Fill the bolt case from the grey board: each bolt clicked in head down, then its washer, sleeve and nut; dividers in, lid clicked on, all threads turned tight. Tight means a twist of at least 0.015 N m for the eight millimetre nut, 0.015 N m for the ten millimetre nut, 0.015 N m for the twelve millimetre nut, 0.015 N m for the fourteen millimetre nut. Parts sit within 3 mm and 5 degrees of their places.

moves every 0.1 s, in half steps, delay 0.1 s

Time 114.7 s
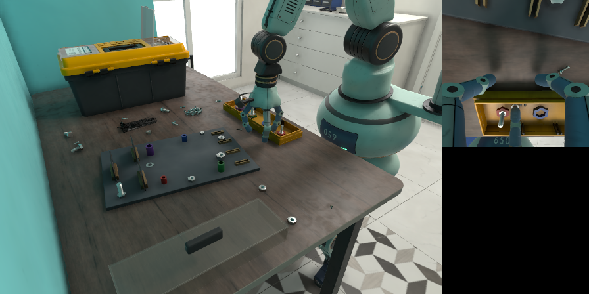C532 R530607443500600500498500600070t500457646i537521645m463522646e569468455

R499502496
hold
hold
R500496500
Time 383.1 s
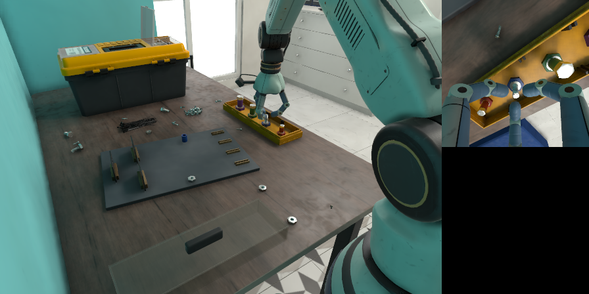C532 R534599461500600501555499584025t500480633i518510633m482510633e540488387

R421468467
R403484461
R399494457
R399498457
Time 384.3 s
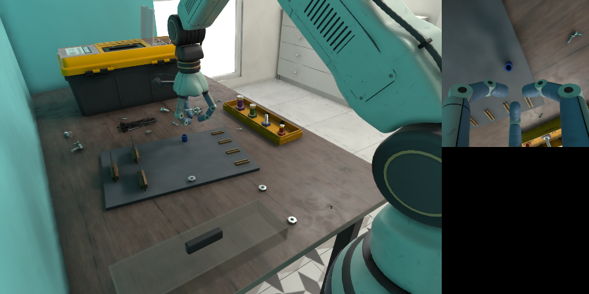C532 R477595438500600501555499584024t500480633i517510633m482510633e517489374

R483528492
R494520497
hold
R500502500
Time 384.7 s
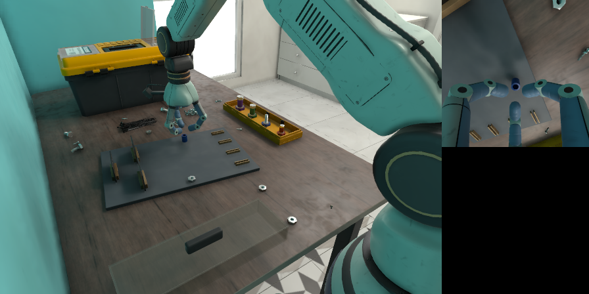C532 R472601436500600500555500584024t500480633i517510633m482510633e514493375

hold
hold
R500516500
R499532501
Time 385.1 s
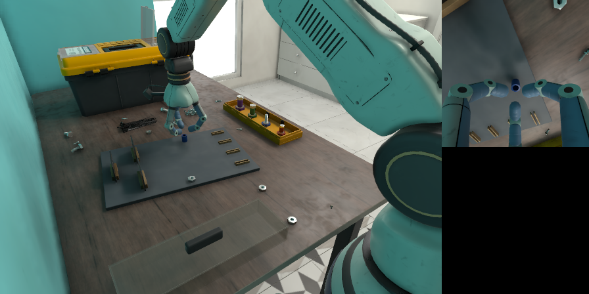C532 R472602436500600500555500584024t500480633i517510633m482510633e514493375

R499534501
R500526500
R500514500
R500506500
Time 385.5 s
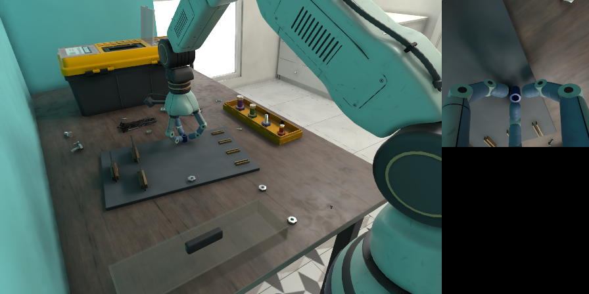C532 R472608436500600500555500584024t500480633i517510633m482510633e512496377

hold
hold
Rt500505500i495497500m505498500
hold
Rt500505500m505498500
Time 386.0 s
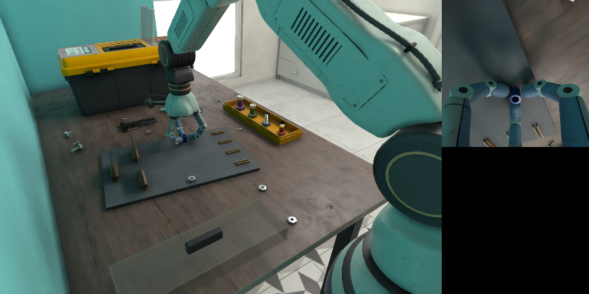C532 R472608436500600500555500584020t500482633i515509633m484509633e512496377

Rt500504500i495497500m505497500
Rt500504500i495497500m505497500
Rt500500499i498499498m502499498
Rt500502498i496498496m504498496
R500502500499500499500t500503496i494497494m505497494
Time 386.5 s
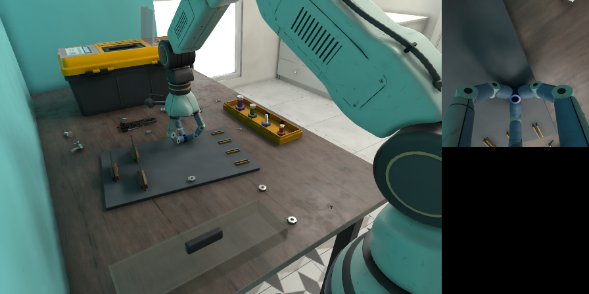C532 R472608436499600500555500584012t500486634i512507634m488507634e512496377

R500500500i495497496m505497496
Rt500503498
hold
hold
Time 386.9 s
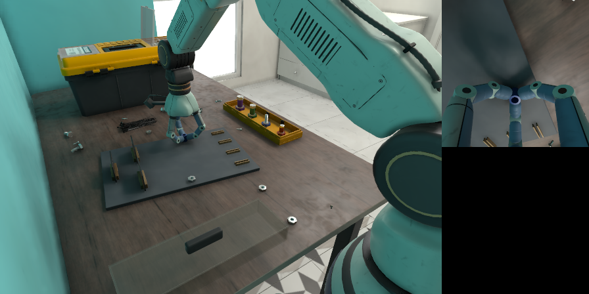C532 R472608436500600500555500584011t500486632i511506632m488507632e512497377

R500488500
R500474500
R501454501
R507438504
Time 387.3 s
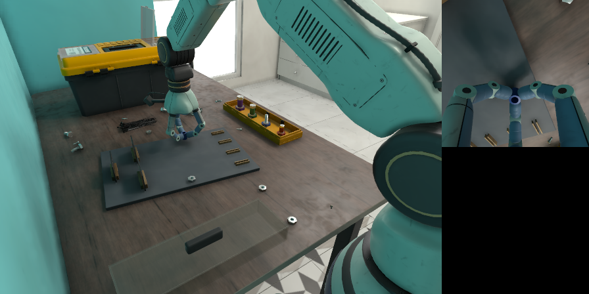C532 R472604436500600499555500584011t500486632i511506632m488507632e514494375

R535440515
R565452528
R585472536500500500500
R592488537
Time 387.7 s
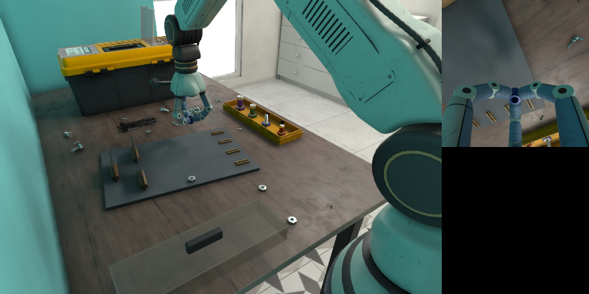C532 R481592440500600500555500584011t500486632i511506632m488507632e521487375

R594496539
R594498539
R595500537500500500500
R595500537
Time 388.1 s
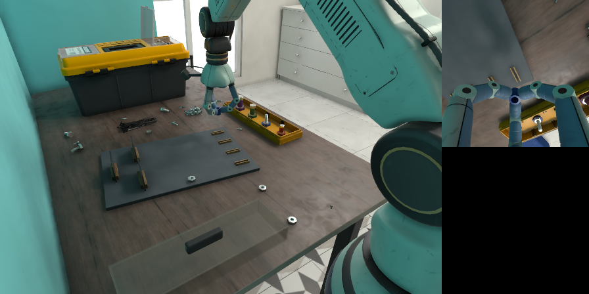C532 R502591448499600500555501584011t500486632i511506632m488507632e529485378

R594502539
R591502539
R585506536
R578510532
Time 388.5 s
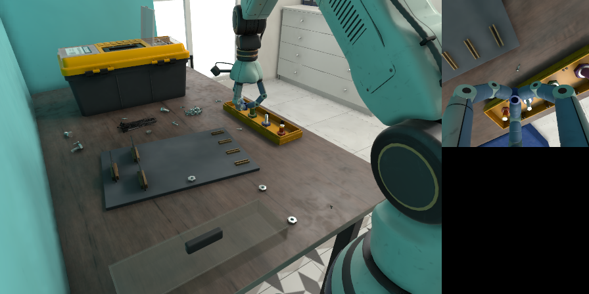C532 R520592456499600500555501584011t500486632i511506632m488507632e536486382

R561516523
R544522518m504497498
R527522512
R514522506
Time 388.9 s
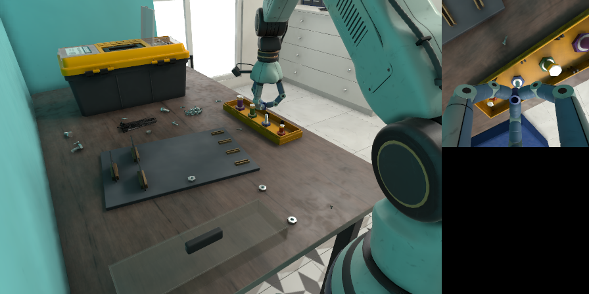C532 R535595461499600500555501584011t500486632i511506632m488507632e542489388

R504512501
hold
hold
R499504501
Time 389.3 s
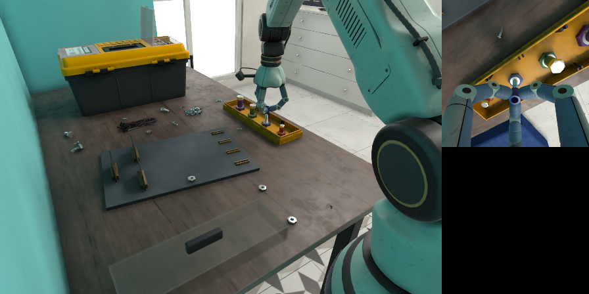C532 R536598462500600500555500584011t500486632i511506632m488506632e542489388

R499508501
R500508500
R500506500
R500506500
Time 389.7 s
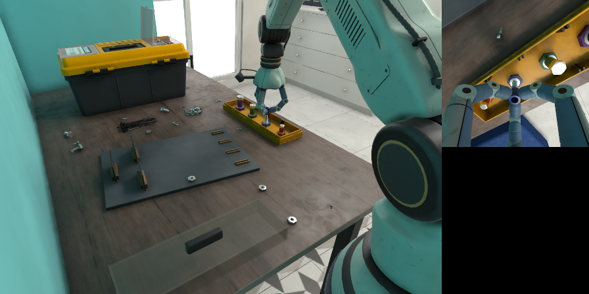C532 R536599462500600500555500584011t500486632i511506632m488506632e542490389

R500510500
R500518500
R500524500
R500528500
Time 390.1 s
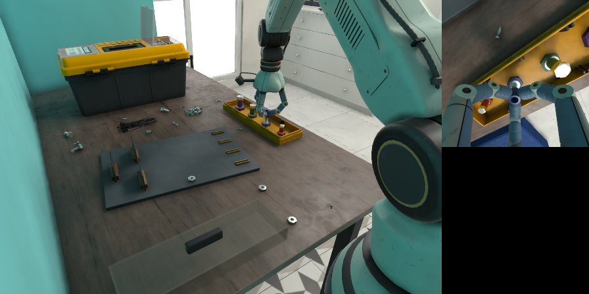C532 R536603462500600500555500584011t500486632i511506632m488506632e542492390

R500528500
R500518500
hold
hold
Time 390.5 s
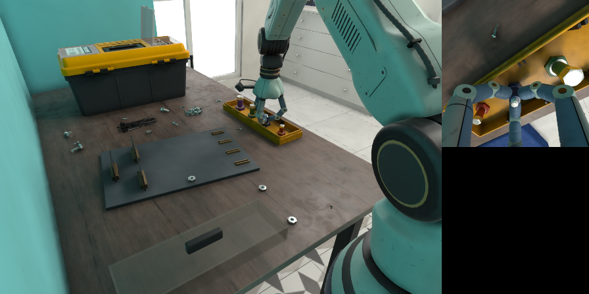C532 R536607462500600500554500584011t500486632i511506632m488506632e541494391

Ri497497498m504498498
Rt500501499i499499499m501499499
Rt500499500i501501500m499501500
Rt500497500i503502500m497502500
Rt500495500i504503500m496502500
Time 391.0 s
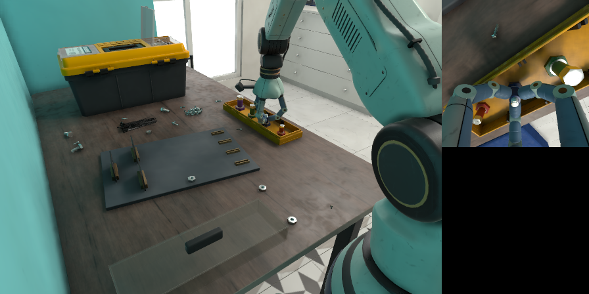C532 R536607462500600500555500584014t500485632i512507632m487507632e541494391

Rt500494500i506503500m495503500
Rt500497500i504502500
hold
R500498500m500501500
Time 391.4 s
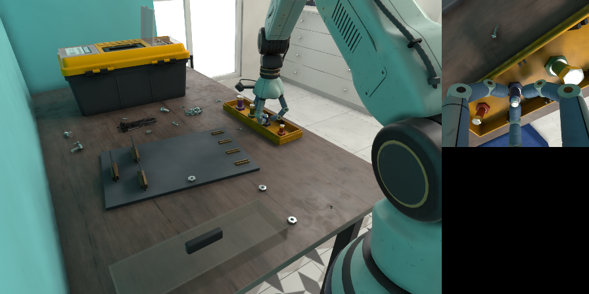C532 R536607462500600500555500584024t500480632i517510632m483510632e541494391

R500484500t500500501
R499466499500498500500
R490448487500490500500
R480442472500480500500
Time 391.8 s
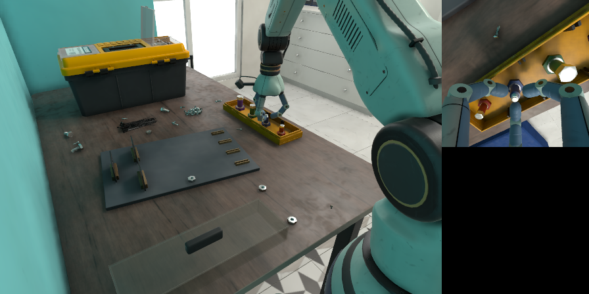C532 R536603462500600500554500584025t500480633i518510632m482511632e541492390

R463454449499470499500
R450474434499464499500
R444488426500464500500
R444494423500464500500
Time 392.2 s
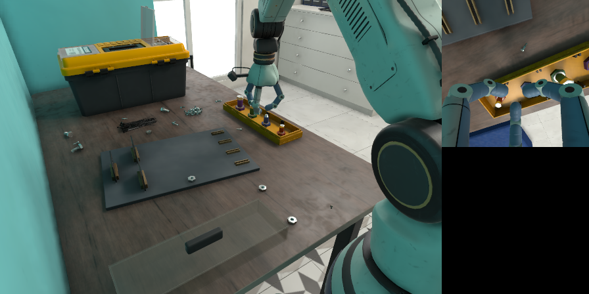C532 R528593452500600500536500593025t500480633i518510632m482511632e538483380

R443498421499464501500
R443500424499464501500
R443500424500464500500
R443500424499464499500
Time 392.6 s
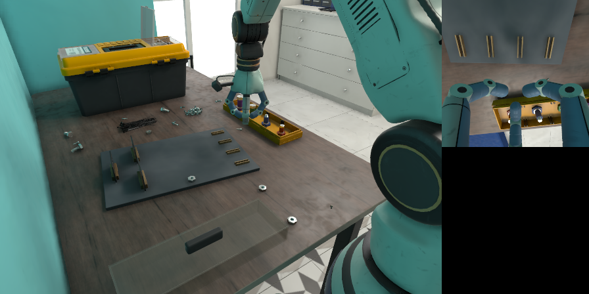C532 R515593435500600500509500600025t500480633i518510632m482511632e533476369

R441500423497464500500
R444500423499464501500
R444498423499464501500
R443498424499464501500
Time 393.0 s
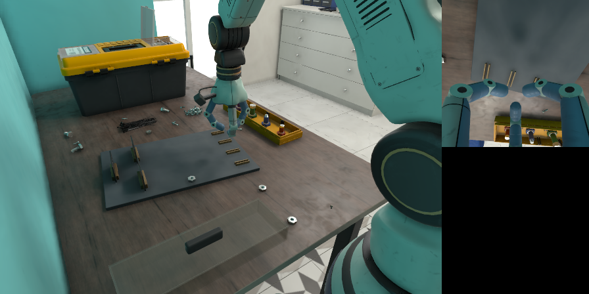C532 R503593418500600501481499598025t500480633i518510632m482511632e530472360

R443502424499464501500
R444502426500464500500
R447508428499466499500
R450514434499468501500
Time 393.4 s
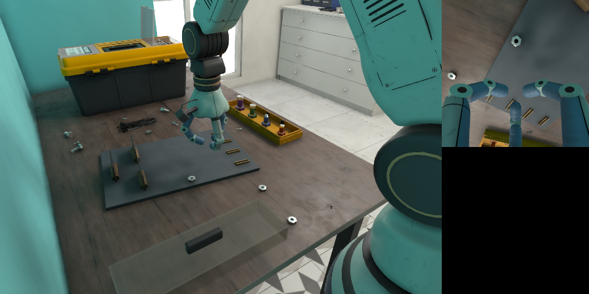C532 R490593402500600501455499589025t500480633i518510632m482511632e527469352

R461522448499472501500
R473528462499478501500
R484528479499484501500
R494524492500490500500
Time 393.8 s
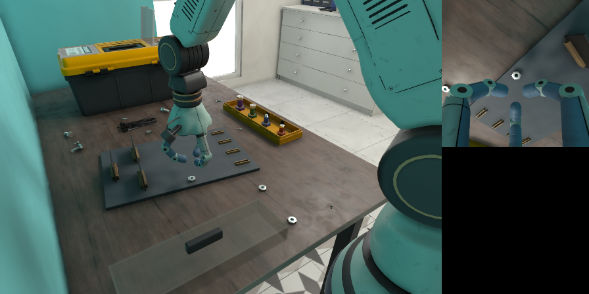C532 R481597390500600501437500578025t500480633i518510632m482511632e523470349

R499514499500494500500
hold
hold
R501510499500502500500
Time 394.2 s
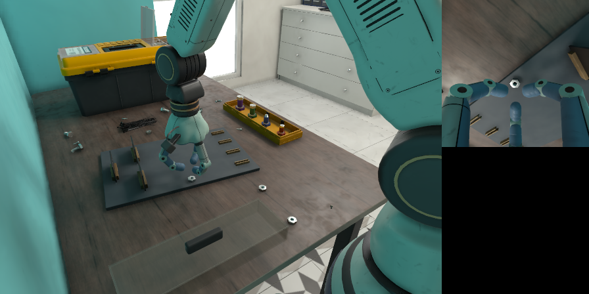C532 R480601389500600500433500575025t500480633i518510632m482511632e521472350

R500524497
R500532497
R500532500
R500526500
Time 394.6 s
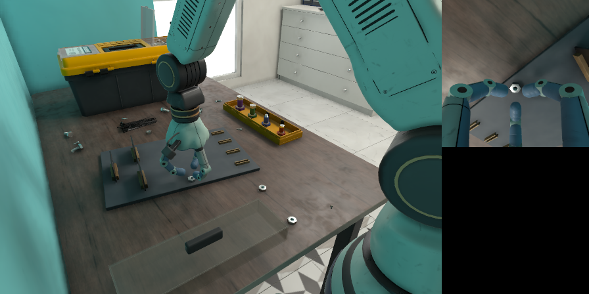C532 R480606388500600500434500575025t500480633i518510632m482511632e518475352

R500518500
hold
R500502500
hold
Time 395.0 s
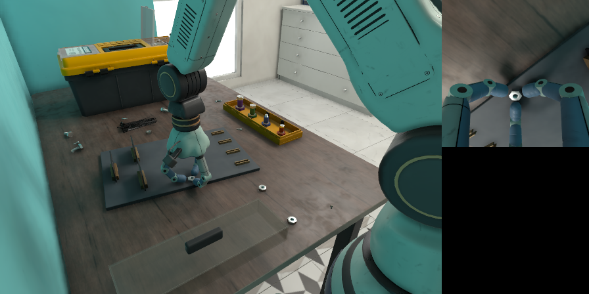C532 R480609389500600500434500575025t500480633i518510632m482511632e517476353

hold
Rt500505499i496498500m504497500
hold
Rt500505500i496498500
Rt500504500i496498500m504498500
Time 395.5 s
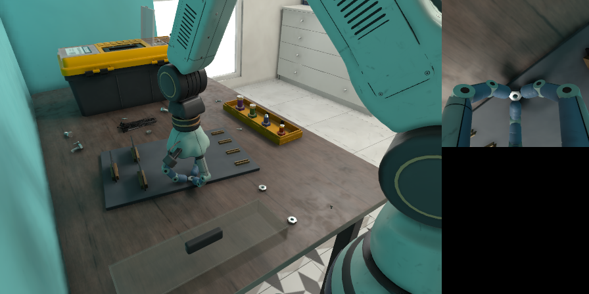C532 R480609389500600500434500575016t500484632i514508632m486508632e517476353

Ri496498500m504498500
Rt500504500i496498500m504498500
Rt500500499i498499499m501499499
Rt500502497i496498496m504497496
hold
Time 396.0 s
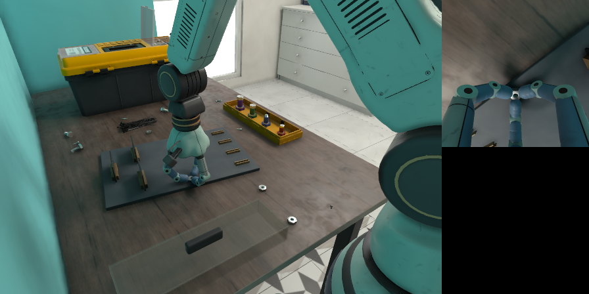C532 R480609389500600500434500575013t500486633i512507633m487507633e517476353

Rt500502498i497498497m504498497
Ri497498498
Rt500503499i496498498
hold
R500494500
R500482500
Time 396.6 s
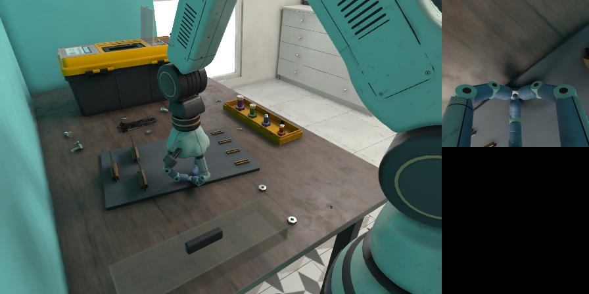C532 R480609388500600500434500575012t500486632i512507632m488507632e517475353

R501462501499496501500
R500442503499490501500
R511436517500482500500
R529446539501472499500
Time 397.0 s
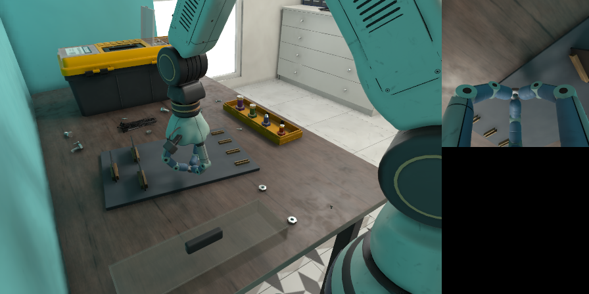C532 R481598390499600500429500570012t500486632i512507632m488507632e523470349

R543464559499464499500
R549482567499462499500
R552492570500462500500
R554498570501462499500
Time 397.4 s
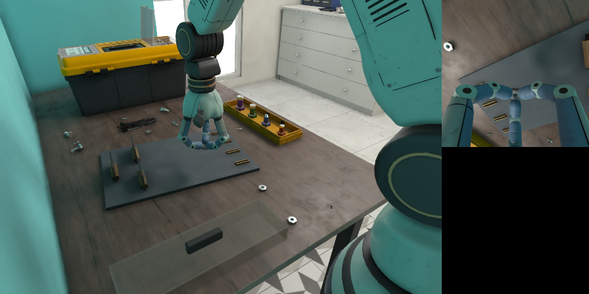C532 R492592404500600499412500547012t500486632i512507632m488507632e527469353

R552500570501462499500
R552500570501462499500
R553500572500462500500i496497497m504497497
R552502570500464500500
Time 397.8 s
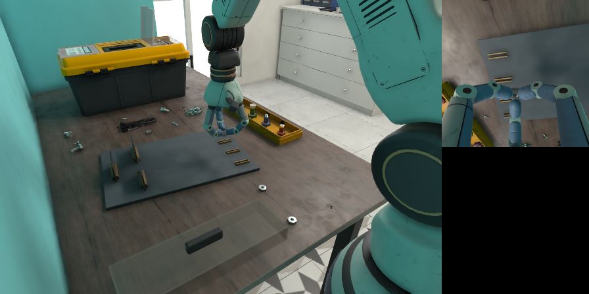C532 R502592417500600500403500524012t500486632i512507632m488507632e529471358

R552502570501464499500
R552500570501462499500
R552500570503462500500
R552500570501462499500
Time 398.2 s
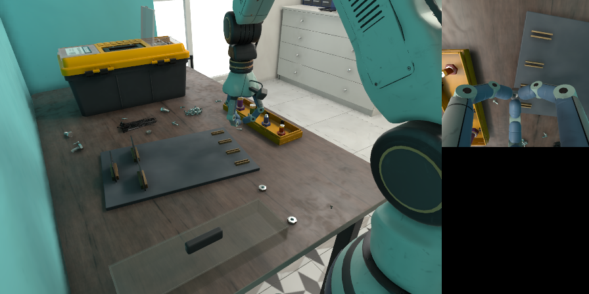C532 R515592435500600500400500492012t500486632i512507632m488507632e533476369

R552500570501464499500
R553502572500464500500
R552504567500464500500
R550506566501462499500
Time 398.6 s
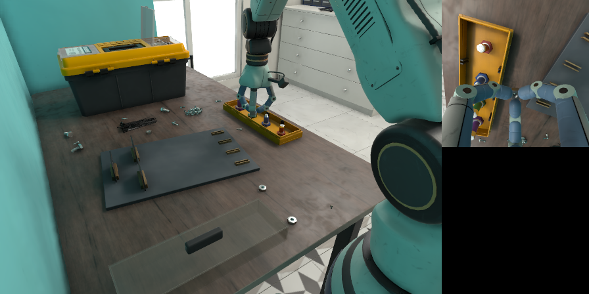C532 R525593448500600499405500469012t500486632i512507632m488507632e537480376

R546512562503468500500
R537520551501478501500
R524524535500486500500
R514524520i497496497
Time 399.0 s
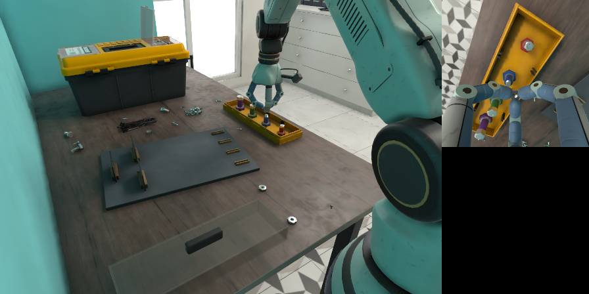C532 R535596460500600500414500450012t500486632i512507632m488507632e541487386

R506518508
hold
hold
hold
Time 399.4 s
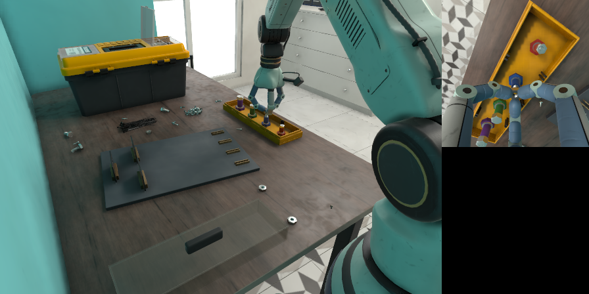C532 R536599462500600500414500448012t500486632i512506632m488506632e542490389

R499504499501500499500
R499508499
R499506499501500499500
R500506500
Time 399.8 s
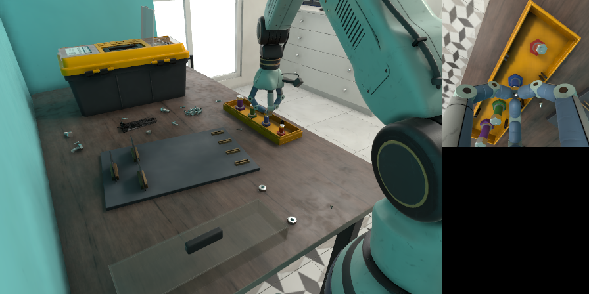C532 R536600462501600501415501448010t500486632i513506632m491505630e541490388

R499506501
R497506500
R497506500t500504498i495498498m501500500
hold
hold
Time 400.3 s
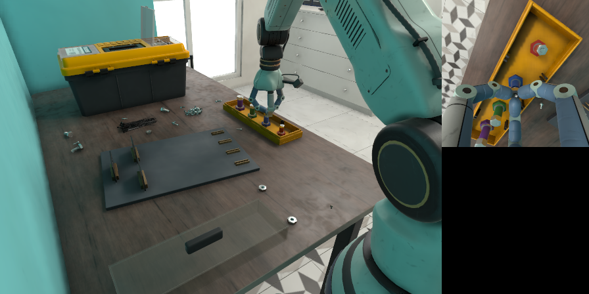C532 R536600462501600501415502448009t500486631i513506631m492504629e541490388

R497506500501546501500t500505498i494497497m502499499
R497506500501592501500i493497497
R497506500501608501500
R497506500501612501500
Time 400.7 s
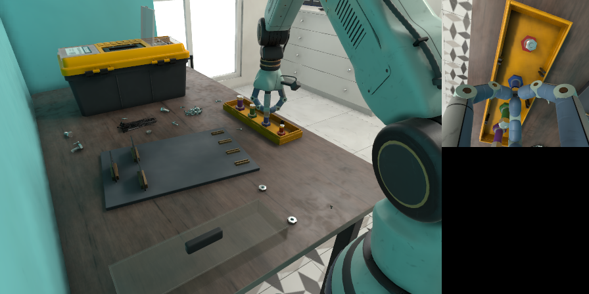C532 R536600462501600502402501478007t500486632i512506631m493504628e541490388

R499506501501610501500
R497506503500612503500
R497506503500612503500
R500506503501612501500
